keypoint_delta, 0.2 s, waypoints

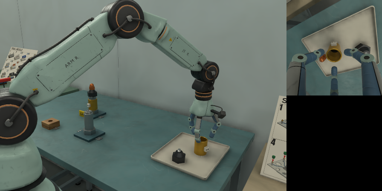R 228 415 830, 5 100 3, -100 5 -2, 59, tips 0 -38 147, 33 19 147, -32 19 147. Base. Camera 1349, 0 30 95, 100 -1 0

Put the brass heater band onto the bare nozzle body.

R506515504495503494486497494t500500500i500500500m500500500 B500500500
